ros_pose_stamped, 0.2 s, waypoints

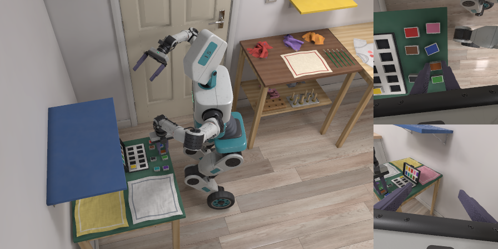R 434 -134 1081, 63 68 -38, 73 -68 0, 128. L 330 242 821, 0 0 -100, -96 -28 0, 31. Base. Camera 263 1407 2419, -4 -65 -76, -100 5 1
right_pose: {position: {x: 0.4342, y: -0.1341, z: 1.0812}, orientation: {x: -0.761, y: -0.331, z: -0.512, w: 0.222}}
right_gripper: {position: 0.1280}
left_pose: {position: {x: 0.3297, y: 0.2421, z: 0.8209}, orientation: {x: 0.799, y: -0.601, z: -0.002, w: 0.001}}
left_gripper: {position: 0.0313}
base: {forward: 0.0000, left: 0.0000, turn_left: 0.000}

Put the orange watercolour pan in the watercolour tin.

right_pose: {position: {x: 0.4341, y: -0.1341, z: 1.0813}, orientation: {x: -0.761, y: -0.331, z: -0.512, w: 0.222}}
left_pose: {position: {x: 0.3323, y: 0.2428, z: 0.8338}, orientation: {x: 0.799, y: -0.601, z: -0.001, w: 0.000}}
left_gripper: {position: 0.0283}
